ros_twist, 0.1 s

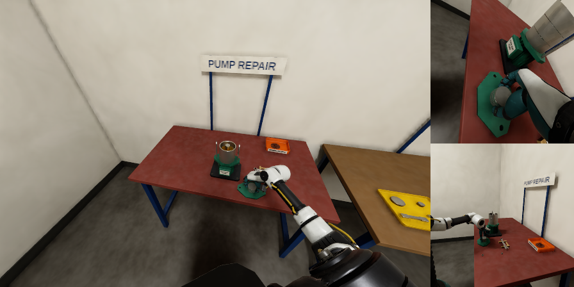R 445 -413 27, -1 0 -100, 91 41 -1, 46, tips 15 14 124, 24 74 126, 6 75 126, -10 40 66, -22 39 60. Base. Camera 72 -38 733, 73 -30 -62, -38 -92 0

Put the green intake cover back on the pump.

twist: {linear: {x: 0.000, y: 0.000, z: 0.000}, angular: {x: 0.00, y: 0.00, z: 0.00}}
gripper: {position: 0.027}
thumb: {thumb_x: 0.010, thumb_y: 0.137, thumb_z: -0.040}
index: {index_x: -0.010, index_y: -0.065, index_z: -0.019}
middle: {middle_x: 0.000, middle_y: -0.064, middle_z: -0.019}
ring: {ring_x: 0.000, ring_y: 0.000, ring_z: -0.010}
little: {little_x: 0.010, little_y: 0.000, little_z: -0.020}
cmd_vel: {linear: {x: 0.000, y: 0.000}, angular: {z: 0.00}}
